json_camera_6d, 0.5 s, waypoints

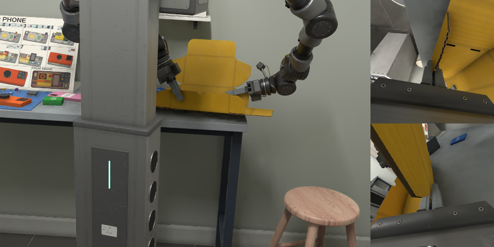R 165 -111 1738, -96 18 21, 22 6 97, 3. L -18 -94 1646, 47 87 14, 24 -28 93, 3. Base. Camera 495, 5 -95 -31
{"right": {"position": [0.165, -0.111, 1.738], "rotation": [-0.168, -0.981, 0.098, 0.220, 0.060, 0.974], "gripper": 0.003}, "left": {"position": [-0.018, -0.094, 1.646], "rotation": [-0.850, 0.400, 0.342, 0.240, -0.282, 0.929], "gripper": 0.003}, "base": [0.000, 0.000, 0.000]}

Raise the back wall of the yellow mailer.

{"right": {"position": [0.172, -0.090, 1.744], "rotation": [-0.217, -0.942, -0.258, 0.166, -0.296, 0.941], "gripper": 0.000}, "left": {"position": [0.002, -0.070, 1.657], "rotation": [-0.876, 0.388, 0.286, 0.174, -0.299, 0.938], "gripper": 0.000}, "base": [0.000, 0.000, 0.000]}
